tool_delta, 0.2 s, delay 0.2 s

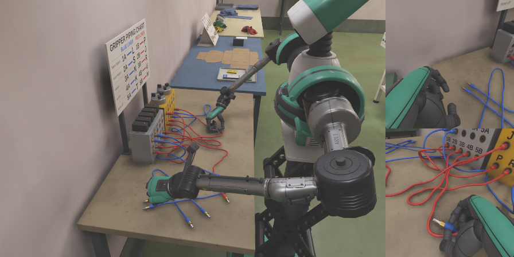R 122 818 1283, 17 86 -47, -94 1 -33, 4, tips 19 31 105, 19 57 107, 6 43 74, -10 40 65, -21 39 60. L -84 638 655, 10 87 49, 98 1 -21, 13, tips 18 -27 106, 17 -67 108, 6 -43 74, -10 -40 66, -22 -39 59. Base. Camera 818, 0 53 85, 100 0 0

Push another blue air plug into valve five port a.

R499500503500500500496t501524488i504482488m500500495r500500495l501500496 L500500500500500500501t500500500i500500500m500500500r500500500l500500500 B500500500
